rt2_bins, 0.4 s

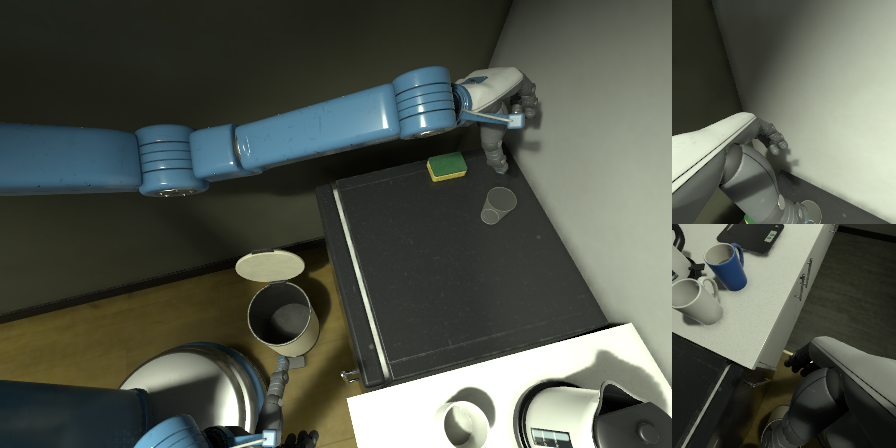R 554 -67 966, 37 59 -72, 6 -79 -61, 136, tips 21 -16 175, 30 148 177, 6 149 178, -18 150 173, -40 147 146. L 1063 269 1173, 49 -19 -85, -64 -74 -20, 100, tips 21 -6 177, 33 -127 178, 9 -127 178, -14 -57 94, -30 -55 85. Camera 670 -101 1722, 5 45 -89, 97 -23 -6

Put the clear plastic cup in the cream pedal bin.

0 128 127 98 128 128 128 0 128 128 128 128 128 128 128 128 128 128 128 128 128 128 128 128 128 99 128 128 128 67 128 128 128 128 128 128 128 128 128 128 128 128 128 128 128
